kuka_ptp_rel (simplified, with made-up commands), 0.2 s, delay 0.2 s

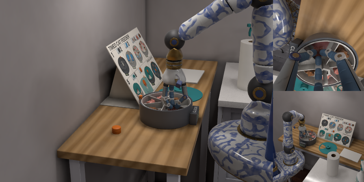R joints -9 1 25 125 0 54 16, 330 181 82, 0 0 -100, 95 31 0, 11, tips 0 -14 146, 11 6 146, -11 7 146. Torso joints 512. Base. Camera -459 1245 641, 63 -69 -36, -74 -67 -2

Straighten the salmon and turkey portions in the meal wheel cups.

PTP_REL {A1 -0.28, A2 -0.06, A3 0.23, A4 0.20, A5 -0.14, A6 -0.36, A7 0.59}
GRIP(10.9)
SET_thumb({thumb_x 0.0, thumb_y -1.3, thumb_z 0.1})
